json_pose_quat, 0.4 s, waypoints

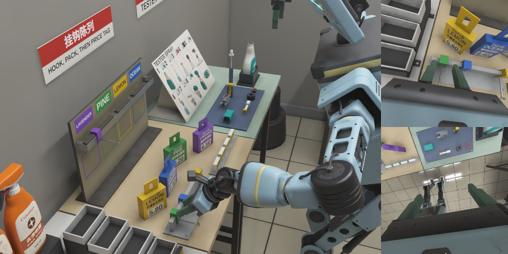R 357 -243 445, 0 0 -100, 0 -100 0, 110. L 480 487 89, 70 -2 -71, -1 -100 1, 40. Base. Camera 127 1355 997, 29 -78 -55, -94 -34 -2
{"right": {"position": [0.357, -0.243, 0.445], "rotation": [0.000, 1.000, 0.000, 0.000], "gripper": 0.110}, "left": {"position": [0.480, 0.487, 0.089], "rotation": [0.007, 0.925, -0.004, 0.379], "gripper": 0.040}, "base": [0.000, 0.000, 0.000]}

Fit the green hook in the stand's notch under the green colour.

{"left": {"position": [0.495, 0.488, 0.068], "rotation": [0.002, 0.924, -0.002, 0.384]}}
